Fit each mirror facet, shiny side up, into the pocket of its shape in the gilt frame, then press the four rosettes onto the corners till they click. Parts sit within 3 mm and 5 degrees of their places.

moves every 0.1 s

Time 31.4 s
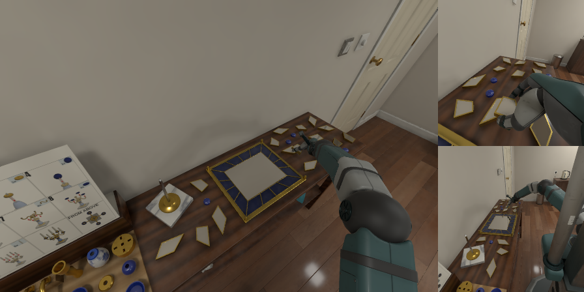C546 R600661400465581546584505555026t515517624i515573625m506545563e572583281 E557546

B426500498
B427500499
B430500499
B432500498
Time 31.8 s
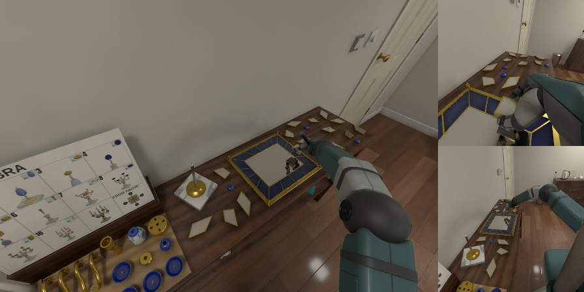C546 R600661400465581546584505555026t515517624i515573625m506545563e572583281 E557546

B434500498
B437500498
B440500499
B443500499
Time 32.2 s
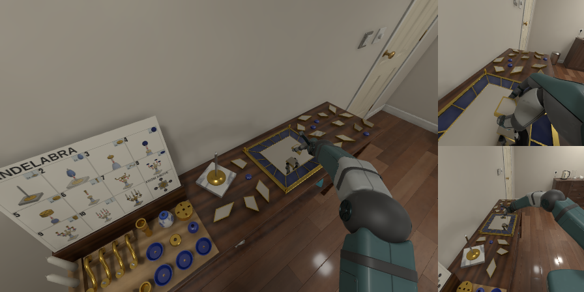C546 R600661400465581546584505555026t515517624i515573625m506545563e574583282 E557546

B446500499
B451500499
B454500499
B458500499
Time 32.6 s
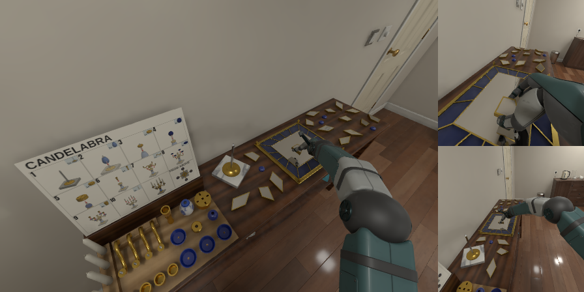C546 R600661400465581546584505555026t515517624i515573625m506545563e572583280 E557546

B463500499
B468500499
B472500499
B477500499
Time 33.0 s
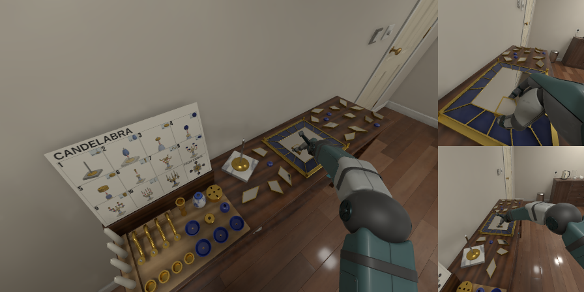C546 R600661400465581546584505555026t515517624i515573625m506545563e573583281 E557546

B483500500
B488500500
B493500500
hold
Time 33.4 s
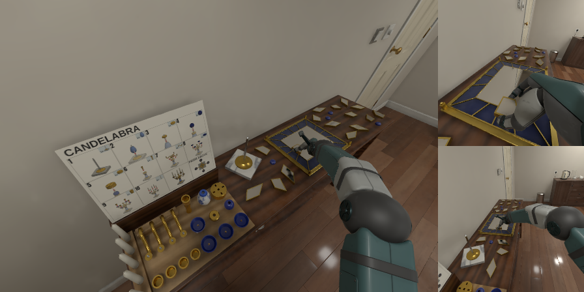C546 R600660400465581546584505555026t515517624i515573625m506545563e572583281 E557546

hold
R500504501
R498508502499499500500
R497510503
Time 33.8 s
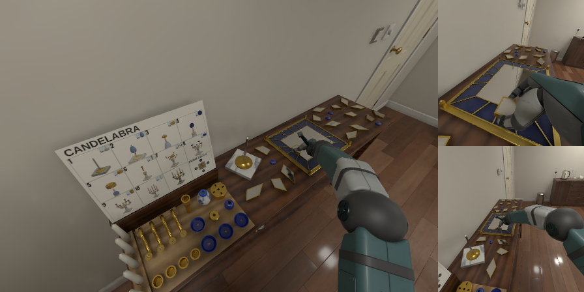C546 R600663401465582545583505555026t515517624i515573625m506545563e572584281 E557546

R498510503500499499500
R499505502
hold
R500500500
hold
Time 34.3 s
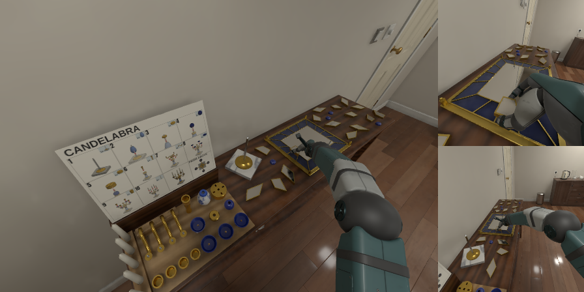C546 R599665402465582545583505556026t515517624i515573625m506545563e572587282 E557546

R501500499
hold
hold
hold
R501504499502501501500
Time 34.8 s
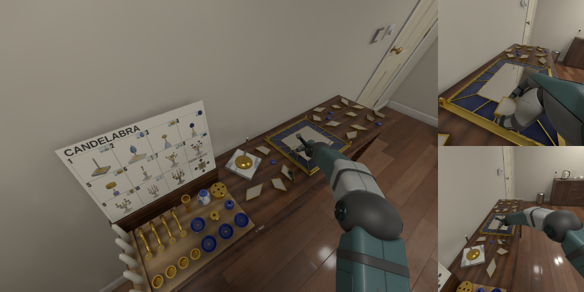C546 R600665401465582545583505556026t515517624i515573625m506545563e572586282 E557546

R501509498503502501500
R501512499
R500512500501500500500
R499510500
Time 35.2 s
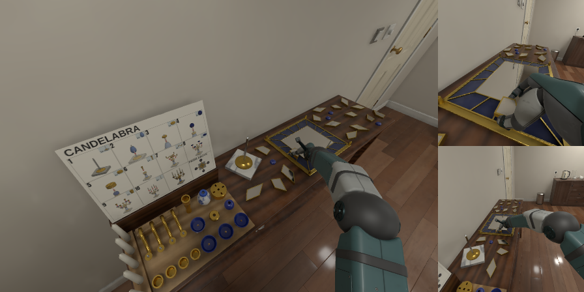C546 R600670401465580548584504555026t515517624i515573625m506545563e572588283 E557546

R499506499
R499504499
R499503500
R500502500
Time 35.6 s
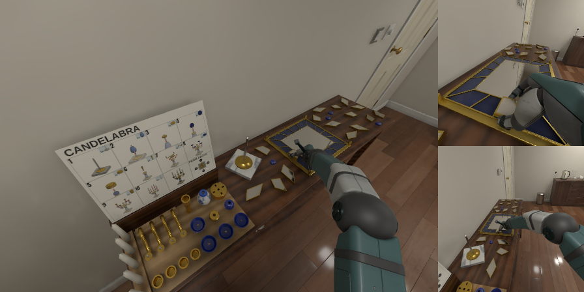C546 R599671401465580549584503555026t515517624i515573625m506545563e572589283 E557546

R501502500
R502502500
R502502500
R502502500
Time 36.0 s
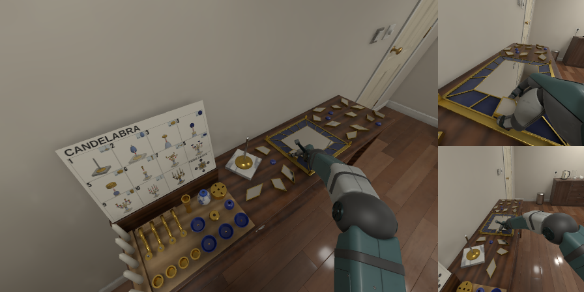C546 R600672401465580549584503555027t515516624i515572625m506545563e572589283 E557546

R502502500
hold
R501502499t500509499i501493499
Rt500503500i500498500
Rt500499500i500501500
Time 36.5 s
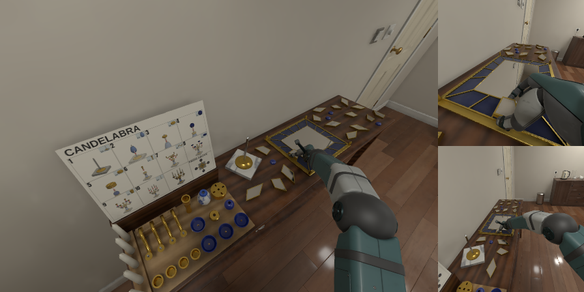C546 R600672401465580549584503555028t516515624i516572625m506545563e573589283 E557546

Rt500497500i500504500
Rt500496500i500506500
R500502500t500495500i499511500m500499505
Rt500497500i499512500m500500506
